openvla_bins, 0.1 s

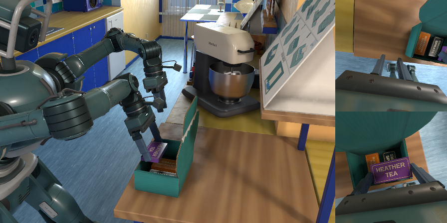R -44 111 1035, 37 89 25, -26 36 -90, 103. L -21 -16 1240, 20 94 29, -29 34 -90, 33. Base. Camera 658, 1 -91 -42

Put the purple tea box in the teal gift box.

132 127 134 128 128 128 231 128 128 128 128 128 128 77 128 128 128
